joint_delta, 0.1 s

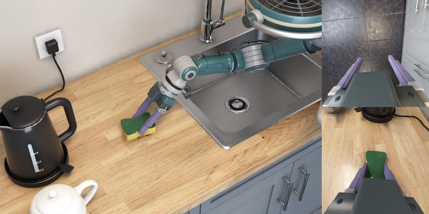R joints 33 42 -8 70 38 -61 3, 504 -430 935, 65 -12 -75, -18 -98 0, 47. L joints 60 46 -60 75 68 -92 22, 398 295 907, 0 0 -100, 0 -100 0, 80. Torso joints 597. Camera 986 491 2061, -36 -60 -71, -84 54 -2

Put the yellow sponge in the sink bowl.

R554483479475484476504499 L501499500499500500499500
